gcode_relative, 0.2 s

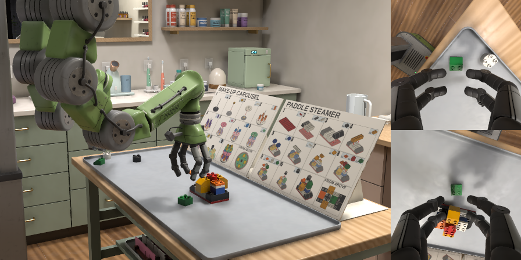R 414 -68 915, 0 -1 -100, -29 96 -1, 42, tips 18 -29 146, 18 29 146, -18 29 146, -18 -29 146. L 318 432 879, 1 -1 -100, 76 65 0, 32, tips 19 24 130, 18 -24 130, -18 -24 131, -18 24 131. Base. Camera -249 -1289 1348, 48 85 -21, 87 -49 0

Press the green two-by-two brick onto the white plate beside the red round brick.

T1 G91 G1 X-0.1 Y0.1 Z-8.4 A0.0 B0.0 C0.0 S42.7
T2 G91 G1 X0.0 Y0.0 Z0.0 A0.0 B0.0 C0.0 S32.3
